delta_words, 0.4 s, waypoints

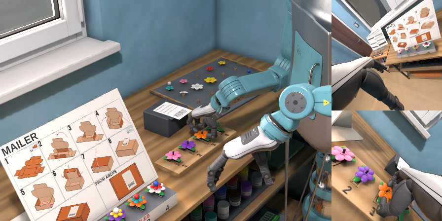R 85 935 1492, 0 100 0, -77 0 64, 21, tips 17 21 107, 17 71 108, 7 44 65. L 131 677 894, 0 100 -1, 100 0 1, 96, tips 15 12 123, 21 -106 124, 4 -106 125. Base. Camera 971, -2 49 87, 100 4 0

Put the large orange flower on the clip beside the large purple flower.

R right 0 tipaway 0 open 2t500499500i500501500m500500500 B500500500
